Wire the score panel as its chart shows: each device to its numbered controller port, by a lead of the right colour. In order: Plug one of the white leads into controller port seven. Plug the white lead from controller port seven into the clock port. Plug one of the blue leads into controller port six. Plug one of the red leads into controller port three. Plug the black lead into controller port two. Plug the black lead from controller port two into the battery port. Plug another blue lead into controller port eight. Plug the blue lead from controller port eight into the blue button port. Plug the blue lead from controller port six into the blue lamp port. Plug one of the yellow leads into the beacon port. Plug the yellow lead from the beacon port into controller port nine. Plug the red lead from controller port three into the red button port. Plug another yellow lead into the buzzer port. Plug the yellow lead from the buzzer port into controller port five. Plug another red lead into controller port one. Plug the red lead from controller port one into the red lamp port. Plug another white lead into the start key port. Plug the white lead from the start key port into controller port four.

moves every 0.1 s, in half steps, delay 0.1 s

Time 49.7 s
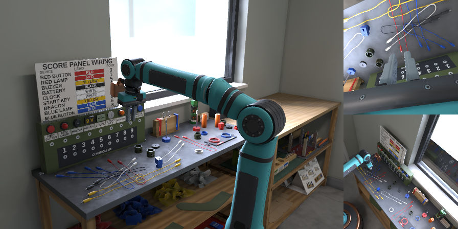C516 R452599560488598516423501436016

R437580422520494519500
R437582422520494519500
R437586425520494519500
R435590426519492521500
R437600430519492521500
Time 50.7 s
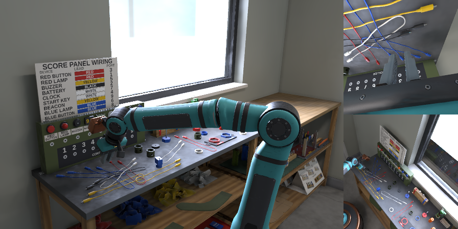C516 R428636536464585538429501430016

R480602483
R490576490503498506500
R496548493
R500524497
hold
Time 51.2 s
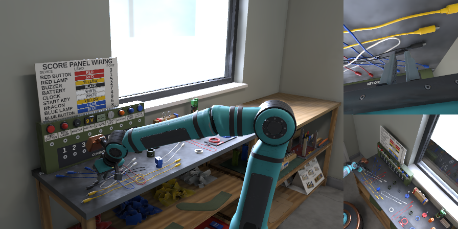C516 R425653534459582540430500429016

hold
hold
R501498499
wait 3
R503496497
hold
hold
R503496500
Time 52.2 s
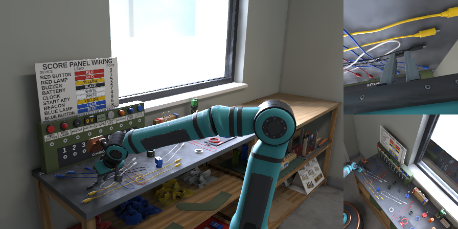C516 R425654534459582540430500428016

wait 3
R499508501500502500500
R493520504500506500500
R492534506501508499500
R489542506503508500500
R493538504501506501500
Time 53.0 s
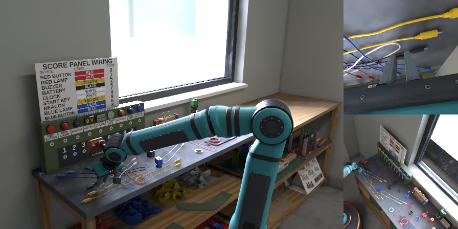C516 R424657535460582541428500431016

R497528503
R500516503500502500500
hold
hold
R501500499500500500484
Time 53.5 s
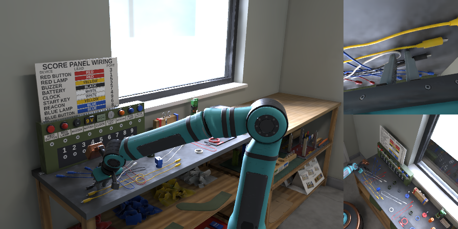C516 R423661535461582542427500432016

hold
hold
hold
hold
hold
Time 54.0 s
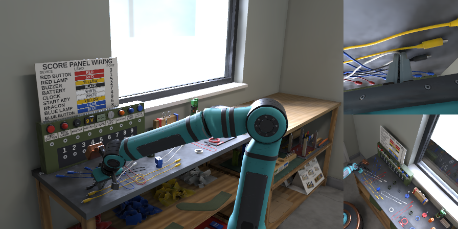C516 R423662535461582542427500432001

R503474497
R501448496
R503410494
R503380494
R503360497
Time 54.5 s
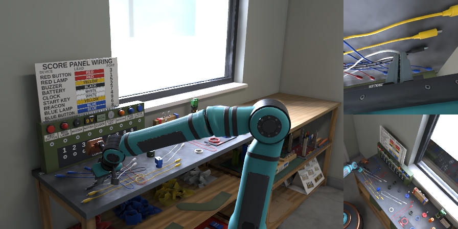C516 R423652534461582542427500432001

R504350501
R504348507
R506348511
R507348515
R509348520
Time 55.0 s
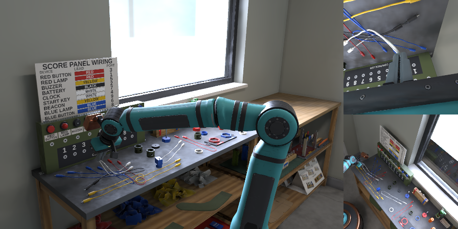C516 R424625536461582542427500432001

R510348524
R510350530
R510352535
R510352538
R512354542
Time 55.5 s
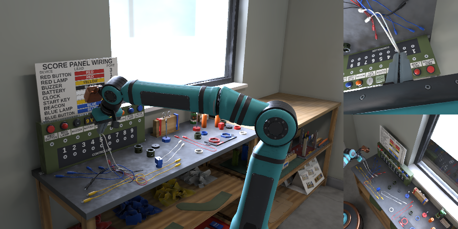C516 R425597541461582542427500432001

R513356546
R515366545
R515382545
R512408537
R509436525
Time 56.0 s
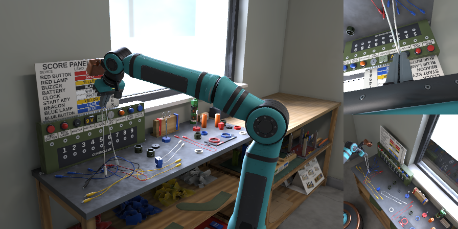C516 R427574550461582542427500432001

R506460514
hold
hold
hold
hold
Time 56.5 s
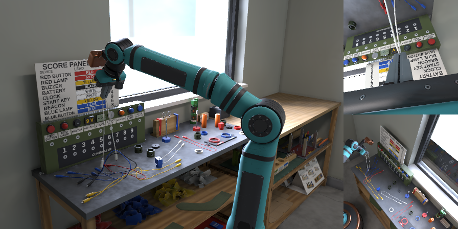C516 R428569551461582542427500432001

hold
hold
hold
hold
hold
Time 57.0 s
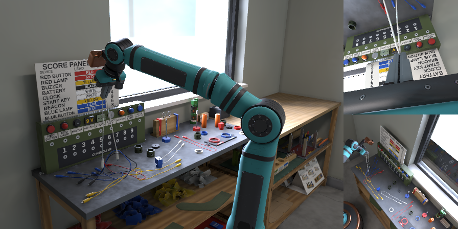C516 R427569552461582542427500432001

hold
hold
hold
hold
hold
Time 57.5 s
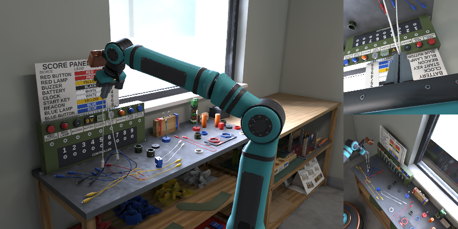C516 R427569552461582542427500432001

hold
hold
hold
hold
hold
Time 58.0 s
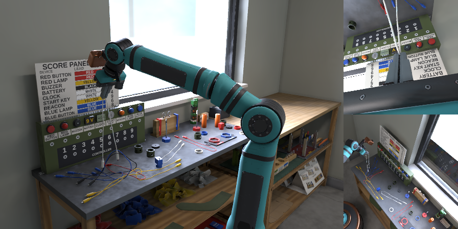C516 R427569552461582542427500432001

hold
hold
hold
hold
hold
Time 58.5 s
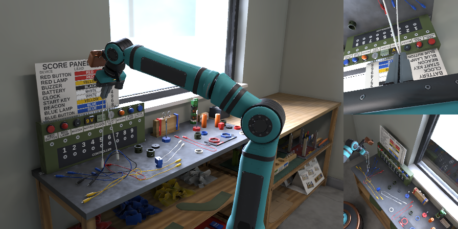C516 R427569552461582542427500432001

hold
hold
hold
hold
hold
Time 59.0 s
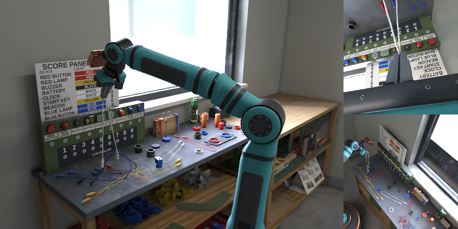C516 R427569552461582542427500432001

hold
hold
hold
hold
hold
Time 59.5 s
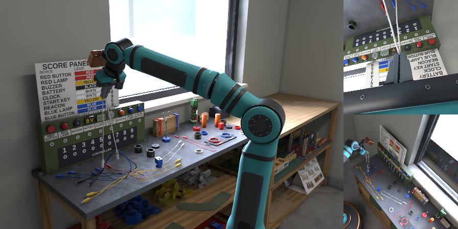C516 R427569552461582542427500432001

hold
hold
hold
R509518508
R514542517
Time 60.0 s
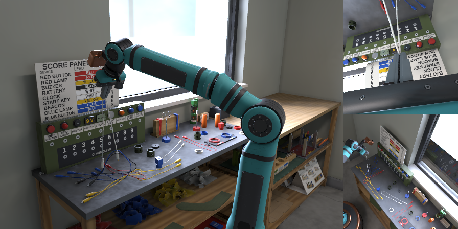C516 R427569552461582542427500432001

R523576531
R532600542
R539616552
R543622559
R546622567
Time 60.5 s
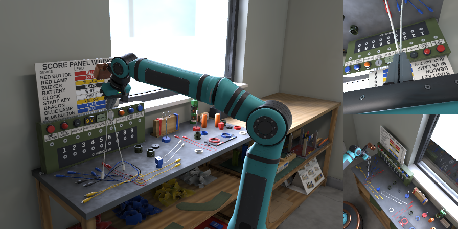C516 R432585558461582542427500432001

R548616574
R551596583
R552572590
R551534597
R548500603
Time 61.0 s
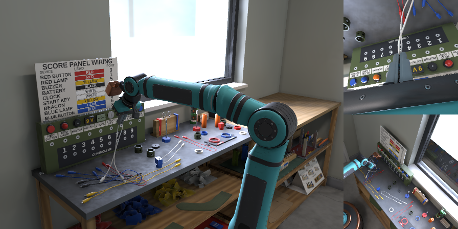C516 R440604573461582542427500432001

R543462608
R540436611
R533416610
R527404607
R524402596
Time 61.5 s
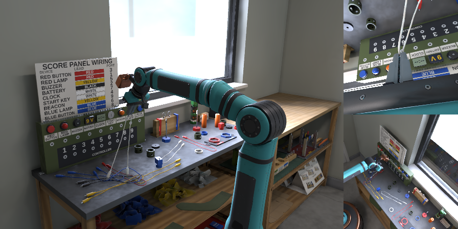C516 R448594595461582542427500432001

R518408585
R514426563
R511446544
R506468525
hold
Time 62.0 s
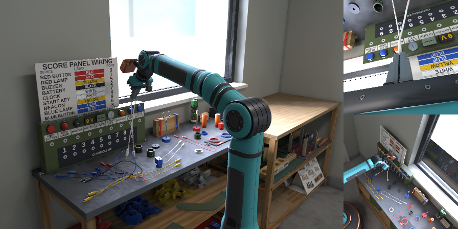C516 R450582607461582542427500432001

R503490503
hold
hold
hold
hold
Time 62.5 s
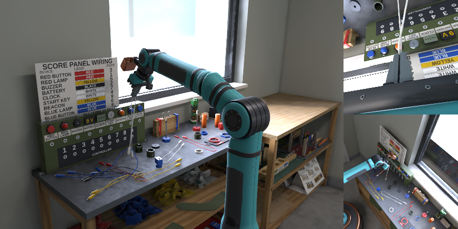C516 R451581608461582542427500432001

hold
hold
hold
hold
hold
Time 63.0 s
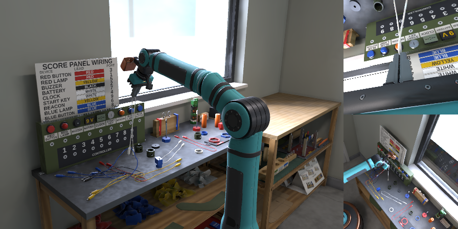C516 R451581608461582542427500432001

hold
hold
hold
hold
hold
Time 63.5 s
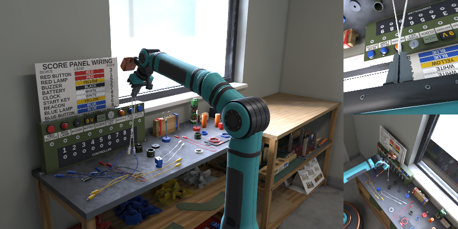C516 R451581608461582542427500432001

hold
hold
hold
hold
hold
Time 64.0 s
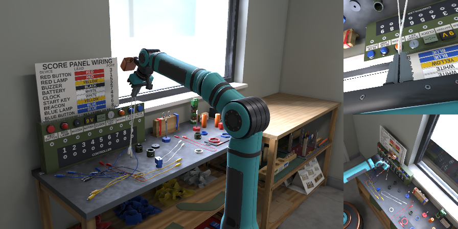C516 R451581608461582542427500432001

hold
hold
hold
hold
hold
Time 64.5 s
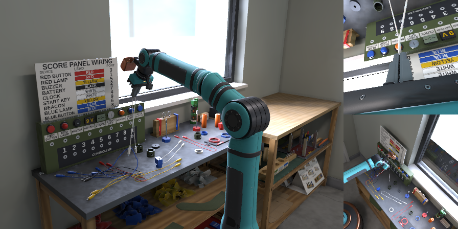C516 R451581608461582542427500432001

hold
hold
hold
hold
hold
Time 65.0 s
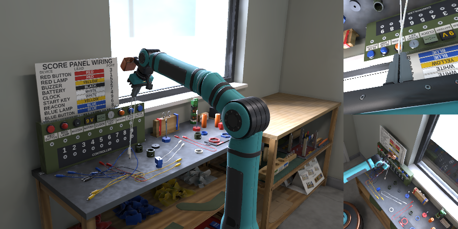C516 R451581608461582542427500432001

hold
hold
hold
hold
hold
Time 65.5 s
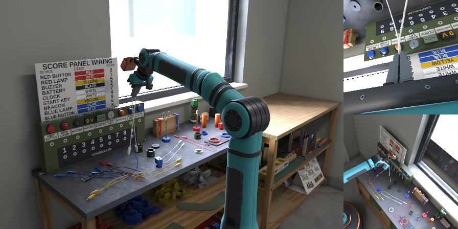C516 R451581608461582542427500432001

hold
hold
hold
hold
hold
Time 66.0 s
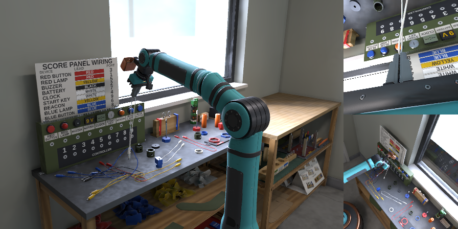C516 R451581608461582542427500432001

hold
hold
hold
hold
hold
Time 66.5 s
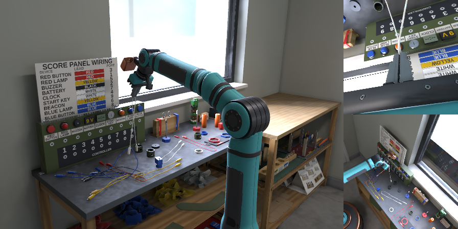C516 R451581608461582542427500432001

hold
hold
hold
hold
hold
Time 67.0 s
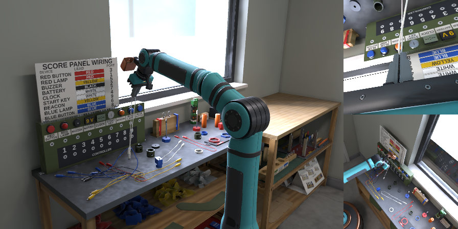C516 R451581608461582542427500432001

hold
hold
hold
hold
hold
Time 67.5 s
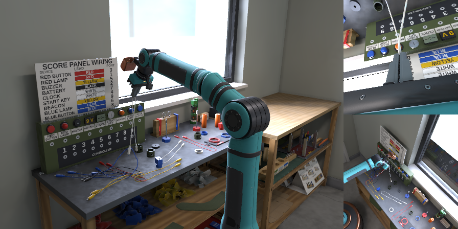C516 R451581608461582542427500432001

hold
hold
hold
hold
hold
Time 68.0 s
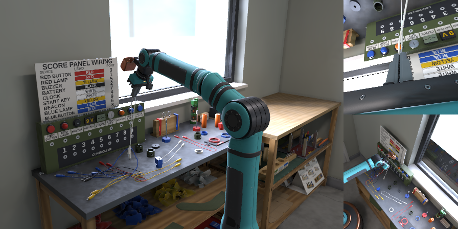C516 R451581608461582542427500432001

hold
hold
hold
hold
hold
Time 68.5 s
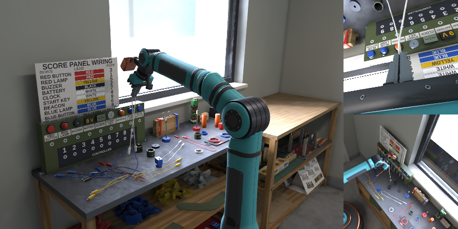C516 R451581608461582542427500432001

hold
hold
hold
hold
R497498480500502500500
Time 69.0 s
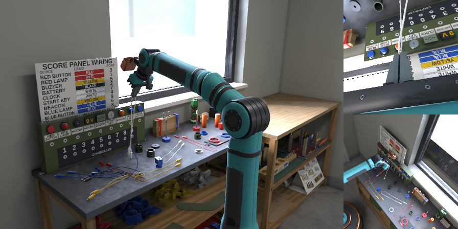C516 R451581608461582542427500432001

R489498459500506500500
R479500430500510500500
R472500408500514500500
R467498399500516500500
R466500394500516500500
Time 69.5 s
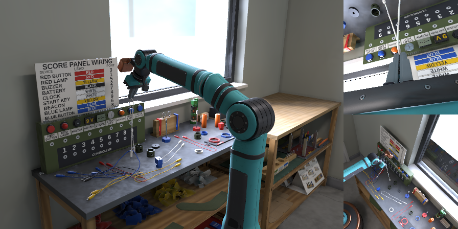C516 R448581599463582544423500436001

R466498397500518500500
R466496400500518500500
R466496406500520500500
R465494410499522501500
R466490414499524501500
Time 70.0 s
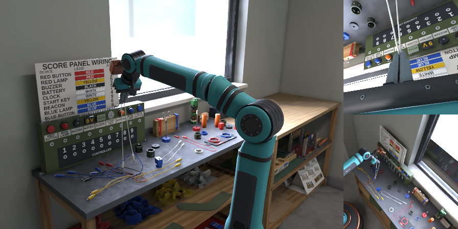C516 R441581580469582548416501445001

R466484420499528501500
R471470433500534500500
R477454449500542500500
R491436483500548500500
R503424517500550500500
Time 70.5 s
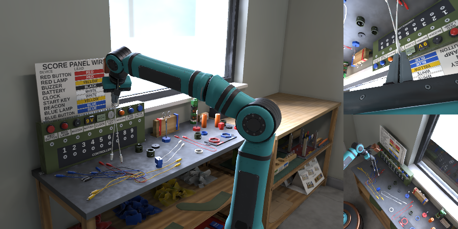C516 R435577567479582554407500464001

R514428555500552500500
R518440585500552500500
R517468609500554500500
R512494623500554500500
R506518634501552499500
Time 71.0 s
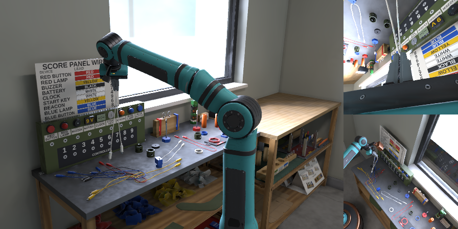C516 R437566579497582557400499496001

R502536636501550499500
R501546629501544499500
R499548616501538499500
R500540589501530499500
R500530564501522499500
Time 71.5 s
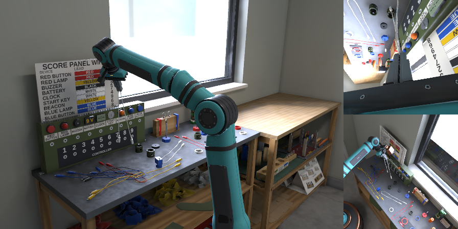C516 R436574604516582555404500528001

hold
hold
R503502506
hold
hold
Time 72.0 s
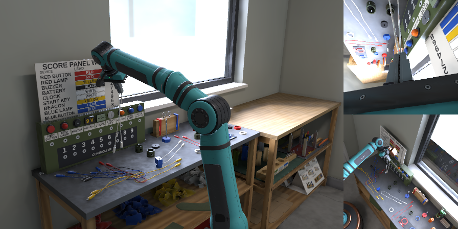C516 R436576609519582554406500533001

hold
hold
hold
hold
hold
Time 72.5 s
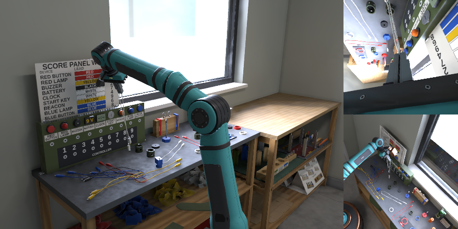C516 R436576609519582554406500533001

hold
hold
hold
hold
hold
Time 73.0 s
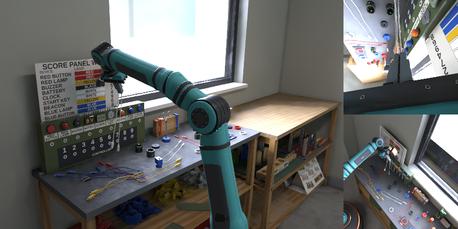C516 R436576609519582554406500533001

hold
hold
hold
hold
hold
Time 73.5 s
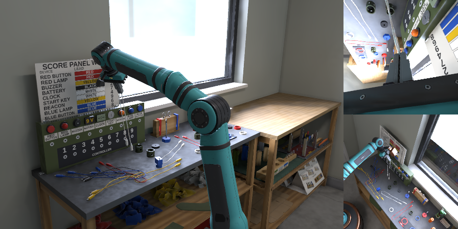C516 R436576609519582554406500533001

hold
hold
hold
hold
hold
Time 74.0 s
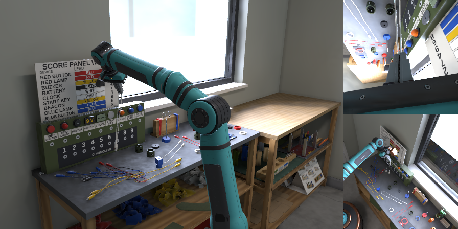C516 R436576609519582554406500533001

hold
hold
hold
R506520497
R511546494
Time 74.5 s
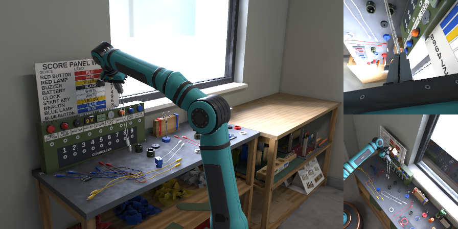C516 R436577609519582554406500533001

R521584487
R532610478
R542628468
R552634458
R560630447
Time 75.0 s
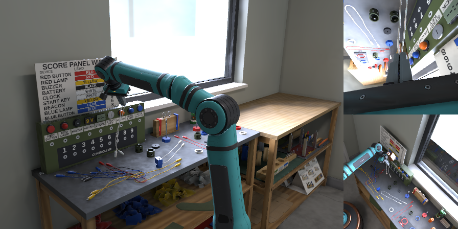C516 R441596605519582555406500533001

R568624438
R574618430
R578614425
R581610422
R582608421
